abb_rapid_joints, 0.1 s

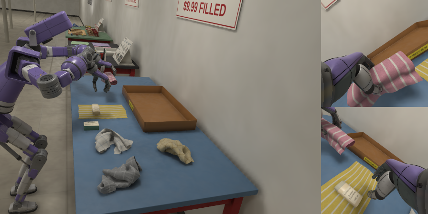R joints 108 72 -57 128 73 -81 50, 480 -232 171, -2 7 -100, 99 10 -1, 39, tips 15 20 124, 21 74 126, 4 74 125, -13 74 122. L joints 118 39 -77 116 41 -82 73, 589 70 162, 26 -5 -97, -96 5 -26, 49, tips 16 -14 124, 21 -79 125, 4 -78 125, -13 -78 122. Torso joints 326. Base. Camera 239 -1720 694, 37 85 -37, 93 -35 12
T_ROB_R: MoveAbsJ [108.4,71.9,-57.3,128.0,72.8,-80.5,49.6], vmax, fine, tool0;
T_ROB_R: g_MoveTo 38.9;
T_ROB_R: Set_thumb [14.7,19.9,124.5];
T_ROB_R: Set_index [20.9,73.6,125.6];
T_ROB_R: Set_middle [3.8,74.0,125.4];
T_ROB_R: Set_ring [-12.8,74.4,121.5];
T_ROB_L: MoveAbsJ [117.5,39.2,-77.2,115.8,41.1,-81.8,72.7], vmax, fine, tool0;
T_ROB_L: g_MoveTo 49.3;
T_ROB_L: Set_thumb [15.8,-14.5,124.2];
T_ROB_L: Set_index [21.3,-79.1,125.0];
T_ROB_L: Set_middle [3.7,-78.4,125.0];
T_ROB_L: Set_ring [-12.5,-77.8,121.7];
Set_torso [326.3];
Set_base [0.0,0.0,0.0];

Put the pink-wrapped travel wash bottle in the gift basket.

T_ROB_R: MoveAbsJ [108.4,72.0,-57.3,128.1,72.8,-80.5,49.6], vmax, fine, tool0;
T_ROB_R: g_MoveTo 39.0;
T_ROB_R: Set_thumb [14.8,19.7,124.5];
T_ROB_R: Set_index [20.9,73.7,125.6];
T_ROB_R: Set_middle [3.9,73.7,125.4];
T_ROB_R: Set_ring [-12.8,74.1,121.5];
T_ROB_L: MoveAbsJ [117.6,39.2,-77.2,115.9,41.1,-81.9,72.8], vmax, fine, tool0;
T_ROB_L: g_MoveTo 34.4;
T_ROB_L: Set_thumb [16.6,-32.9,120.9];
T_ROB_L: Set_index [21.1,-69.4,123.9];
T_ROB_L: Set_middle [3.9,-73.9,124.0];
T_ROB_L: Set_ring [-12.4,-75.5,121.5];
Set_base [8.7,-1.0,0.1];
